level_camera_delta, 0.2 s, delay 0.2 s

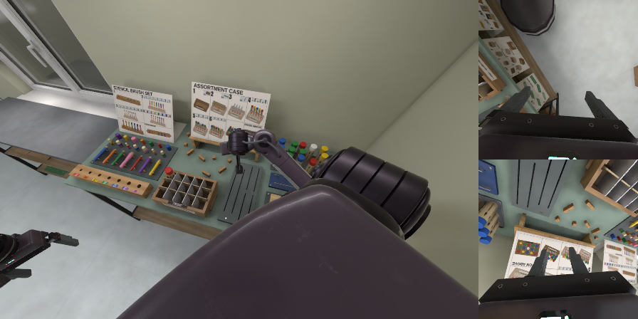R -27 561 456, -13 82 55, -97 0 -23, 42. L -556 566 48, 0 100 0, -76 0 -65, 110. Base. Head -41 54. Camera 1633, 0 81 58, 100 0 0

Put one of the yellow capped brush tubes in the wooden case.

R603501512500515500500 L500500500 B500500500
